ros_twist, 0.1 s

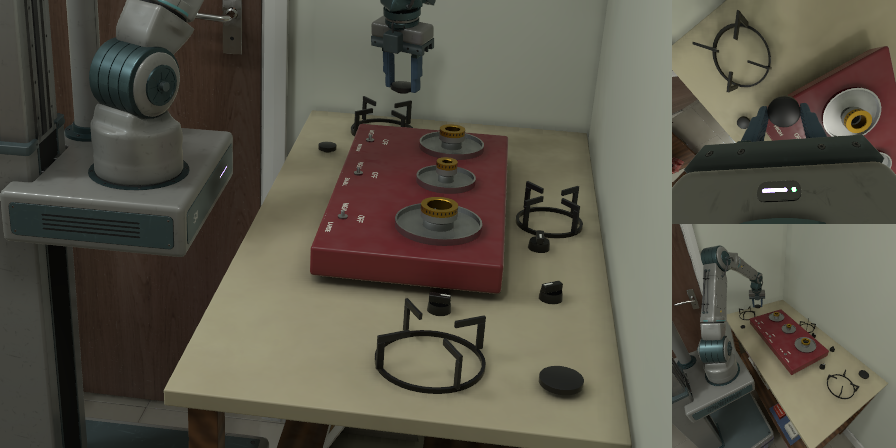R 461 400 968, 6 11 -99, 90 -43 0, 46. Base. Camera 597 -1652 1627, -11 90 -42, 99 14 3

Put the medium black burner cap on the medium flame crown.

twist: {linear: {x: 0.158, y: -0.160, z: 0.050}, angular: {x: -0.03, y: 0.00, z: -0.14}}
gripper: {position: 0.036}
cmd_vel: {linear: {x: 0.000, y: 0.000}, angular: {z: 0.00}}
